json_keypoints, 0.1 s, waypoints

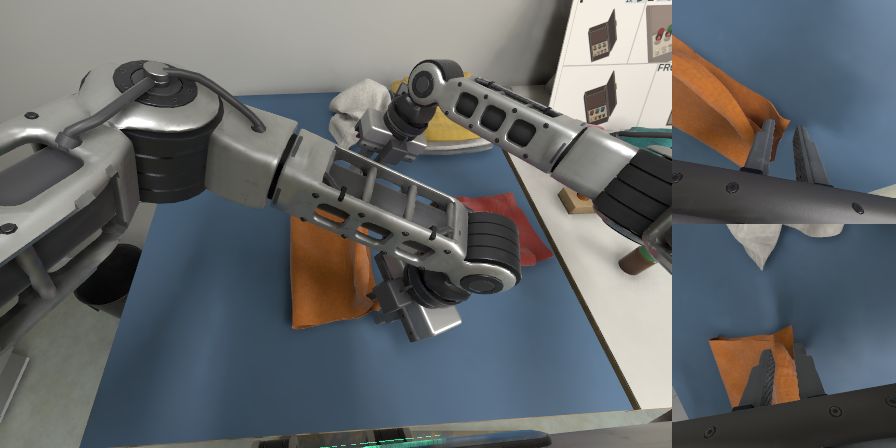R 549 -94 91, 9 44 -89, 3 -90 -44, 22. L 281 -84 88, 14 33 -93, -93 -27 -24, 22. Base. Head -5 55. Camera 112 -6 546, 57 -5 -82, -9 -100 0
{"right": {"points": [538.9, -147.1, 198.0, 548.8, -75.5, 99.9, 549.9, -113.3, 81.5]}, "left": {"points": [264.2, -123.8, 200.0, 261.3, -89.3, 83.2, 300.3, -77.9, 93.1]}, "base": [0.0, 0.0, 0.000], "head": [-0.088, 0.959]}

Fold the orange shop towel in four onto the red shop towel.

{"right": {"points": [538.7, -155.1, 202.8, 548.5, -83.7, 104.5, 549.7, -123.0, 85.7]}, "left": {"points": [262.9, -131.7, 205.3, 259.5, -96.3, 88.7, 299.9, -84.4, 99.2]}, "base": [0.3, 0.0, 0.000], "head": [-0.088, 0.955]}
